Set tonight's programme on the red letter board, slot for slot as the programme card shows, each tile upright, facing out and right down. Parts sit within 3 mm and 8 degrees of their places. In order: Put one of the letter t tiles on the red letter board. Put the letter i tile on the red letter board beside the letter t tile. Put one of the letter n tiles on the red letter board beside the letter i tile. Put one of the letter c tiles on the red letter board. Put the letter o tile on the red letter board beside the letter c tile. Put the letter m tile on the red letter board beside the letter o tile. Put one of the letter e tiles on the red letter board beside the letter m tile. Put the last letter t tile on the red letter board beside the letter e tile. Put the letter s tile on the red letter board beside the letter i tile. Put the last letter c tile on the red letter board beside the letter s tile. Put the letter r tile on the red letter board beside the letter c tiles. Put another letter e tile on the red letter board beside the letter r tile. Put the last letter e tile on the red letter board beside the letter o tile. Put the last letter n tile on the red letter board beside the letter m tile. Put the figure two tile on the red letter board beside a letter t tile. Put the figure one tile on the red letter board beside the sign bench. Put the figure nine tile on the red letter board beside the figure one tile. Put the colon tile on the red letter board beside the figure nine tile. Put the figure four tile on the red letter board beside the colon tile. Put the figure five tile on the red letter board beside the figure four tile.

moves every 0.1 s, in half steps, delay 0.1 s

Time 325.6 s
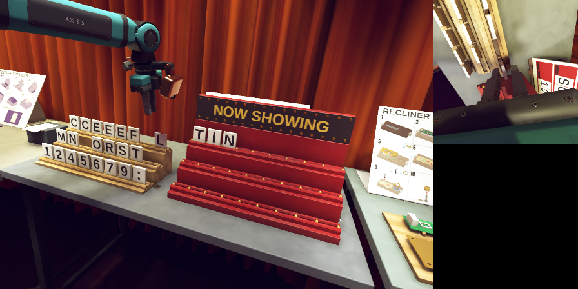C519 R447542455507598517532482593020

R371512543484500508500
R371512543486500507500
R371514543486498507500
R372514541487498507500
R373514542489500506500
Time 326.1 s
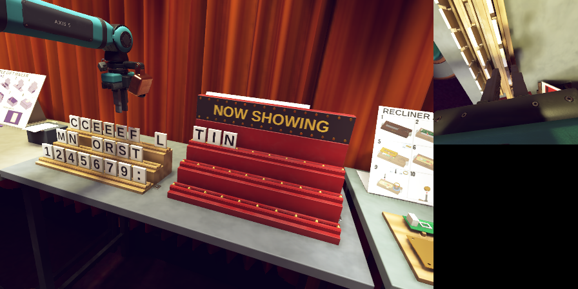C519 R419546465503600505533494594020

R373516542493500504500
R373518544495500504500
R377526543
R387534539
R411546529
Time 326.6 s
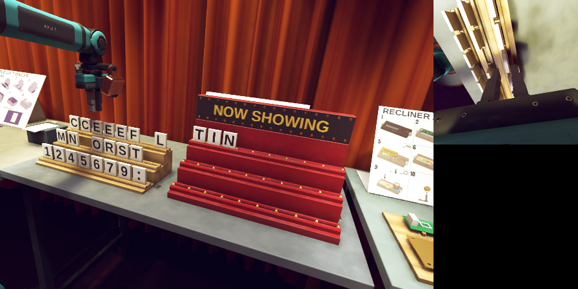C519 R392550474501600500533499594020

R443556518
R472556510
R491546503
R498528501
hold
